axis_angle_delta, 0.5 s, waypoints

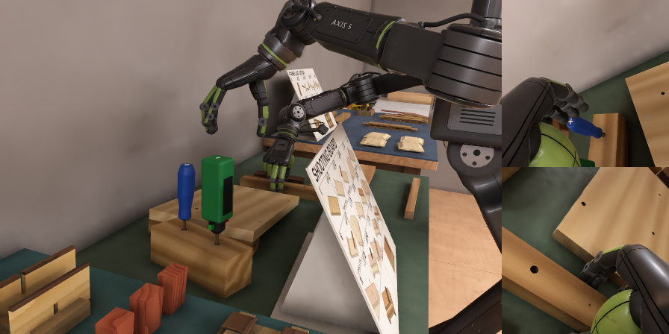R 466 -50 18, 1 -1 -100, 1 100 -1, 57, tips 15 10 124, 24 83 126, 6 82 125, -10 41 59, -22 39 55. L 440 395 261, 0 -1 -100, -98 -20 0, 73, tips 15 -3 124, 21 -91 126, 4 -91 125, -12 -91 122, -28 -93 108. Base. Camera 142 1153 408, 32 -91 -26, -94 -35 7

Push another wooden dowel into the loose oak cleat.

right position: 0.0 0.1 2.7; gripper: 5.7; thumb: 0.0 0.0 0.0; index: 0.0 0.0 0.0; middle: 0.0 0.1 0.0; ring: 0.0 -0.1 0.5; little: 0.0 0.0 0.5
left position: 0.0 0.0 0.0; rotation: 0.97 -0.23 -0.06 0.1; gripper: 7.3; index: 0.0 0.0 0.0; middle: 0.0 0.0 0.0; ring: 0.0 0.0 0.0; little: 0.0 0.0 0.0
base: 0.0 0.0 0.0
